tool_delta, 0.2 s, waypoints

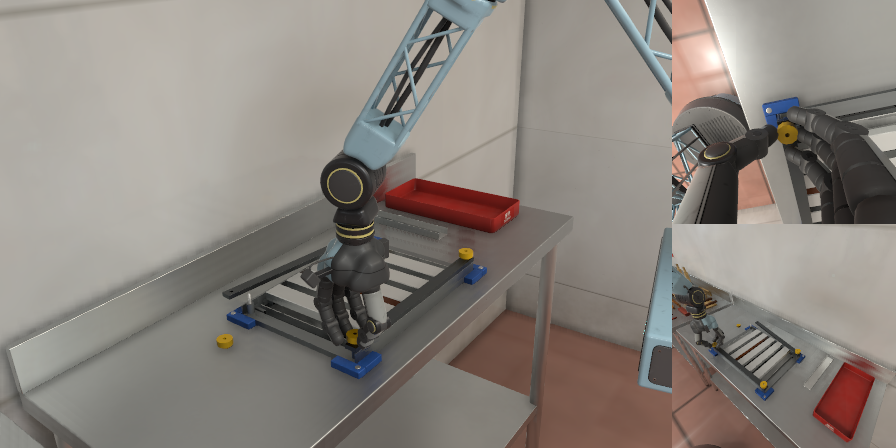R 6 598 926, -2 100 4, -60 -4 80, 23, tips 0 -20 175, 30 12 175, 0 26 179, -30 13 176. Camera 665, -2 40 92, 100 5 0

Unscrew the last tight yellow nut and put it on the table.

R498500500501502448485t500510496i500500500m500485496r500501500
